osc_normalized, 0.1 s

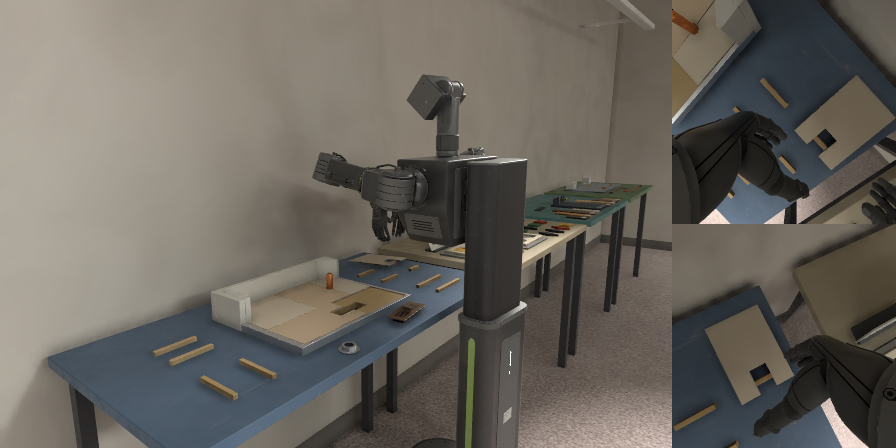R 510 -322 127, -26 69 -67, 35 -58 -73, 81, tips 13 -10 103, 17 87 105, 3 90 105, -10 90 102, -23 86 87. L 448 -201 143, 6 -80 -60, 6 -60 80, 62, tips 13 -2 105, 17 -76 105, 3 -77 105, -11 -77 102, -23 -78 91. Base. Camera -727 1200 527, 71 -68 -19, -70 -72 -2

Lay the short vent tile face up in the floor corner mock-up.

[0.061, 0.036, -0.015, -0.033, -0.056, 0.164, -1.00, 0.000, 0.000, 0.000, 0.000, 0.000, 0.000, 0.000, 0.000, 0.000, 0.000, 0.000, 0.000, 0.000, 0.000, 0.000, 0.000, 0.000, 0.000, 0.000, 0.000, 0.000, -0.54, 0.000, 0.000, 0.000, 0.000, 0.000, 0.000, 0.000, 0.000, 0.000, 0.000, 0.000, 0.000, 0.000, 0.000, 0.000, 0.000, 0.000, 0.000]
